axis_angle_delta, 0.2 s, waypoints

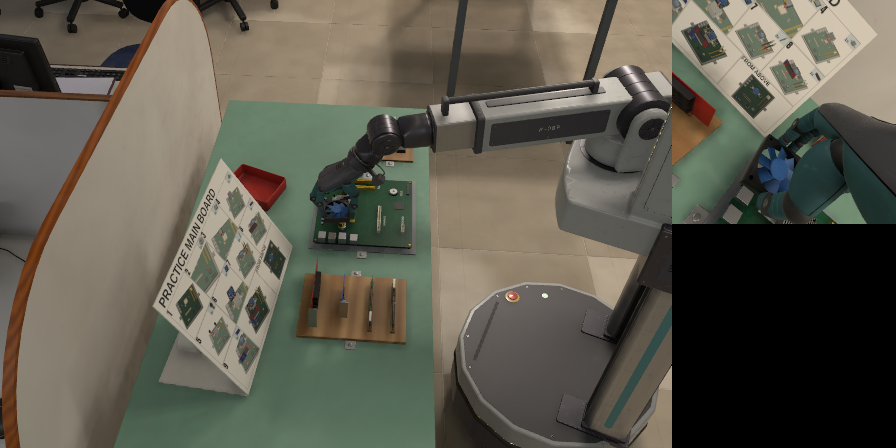R 598 357 130, -3 -1 -100, 90 44 -3, 53, tips 15 11 123, 24 79 123, 7 79 123, -8 29 64, -17 32 56. Base. Camera 96 1384 1228, 31 -63 -71, -90 -44 0

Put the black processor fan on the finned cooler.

position: 1.4 -5.6 -1.6; rotation: -0.03 -0.03 -1.00 2.7; gripper: 3.9; thumb: 0.3 4.5 -1.7; index: -0.3 -2.8 -0.5; middle: -0.2 -2.6 -0.8; ring: 0.0 0.0 -0.1; little: 0.1 -0.1 0.1
base: 0.0 0.0 0.0
